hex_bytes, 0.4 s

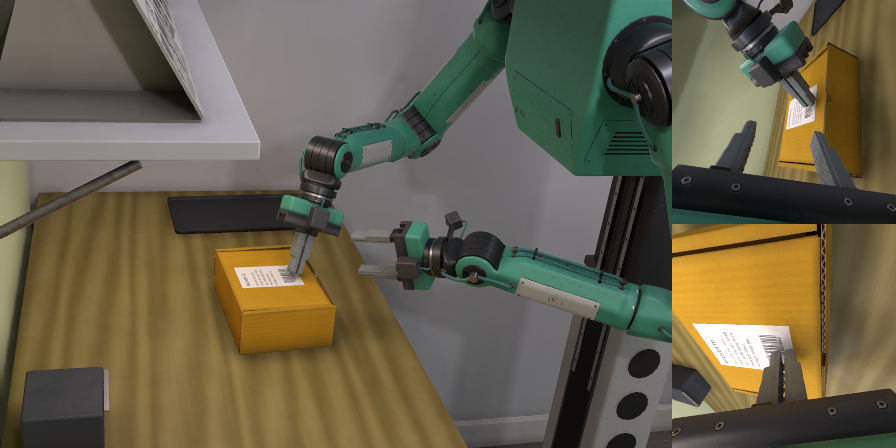R -4 765 1438, -20 88 -42, 90 34 29, 3. L 110 693 1371, -89 23 39, 29 95 10, 60. Base. Camera 862, 4 42 91, 100 -9 0

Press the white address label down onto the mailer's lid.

8077E77868007FC7F4F0D80080B7F7800800800756800800800
